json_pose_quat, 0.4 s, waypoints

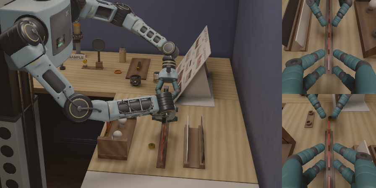R 497 81 90, -7 76 -64, 100 9 0, 14, tips 19 -15 131, 19 15 131, -19 15 132, -19 -15 131. L 487 195 104, 5 -64 -77, -100 -9 0, 14, tips 18 15 131, 19 -15 131, -19 -15 131, -19 15 131. Base. Camera 668 -1361 895, -17 88 -44, 98 19 1
{"right": {"position": [0.497, 0.081, 0.090], "rotation": [0.312, -0.612, -0.668, -0.286], "gripper": 0.014, "thumb": [0.019, -0.015, 0.131], "index": [0.019, 0.015, 0.131], "middle": [-0.019, 0.015, 0.132], "ring": [-0.019, -0.015, 0.131]}, "left": {"position": [0.487, 0.195, 0.104], "rotation": [0.232, 0.693, -0.635, 0.250], "gripper": 0.014, "thumb": [0.018, 0.015, 0.131], "index": [0.019, -0.015, 0.131], "middle": [-0.019, -0.015, 0.131], "ring": [-0.019, 0.015, 0.131]}, "base": [0.000, 0.000, 0.000]}

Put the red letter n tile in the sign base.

{"right": {"position": [0.497, 0.081, 0.054], "rotation": [0.311, -0.613, -0.668, -0.286], "gripper": 0.005, "thumb": [0.019, -0.010, 0.131], "index": [0.019, 0.010, 0.131], "middle": [-0.019, 0.009, 0.132], "ring": [-0.019, -0.009, 0.131]}, "left": {"position": [0.488, 0.195, 0.104], "rotation": [0.232, 0.693, -0.635, 0.249], "thumb": [0.018, 0.016, 0.131], "middle": [-0.019, -0.016, 0.130]}}
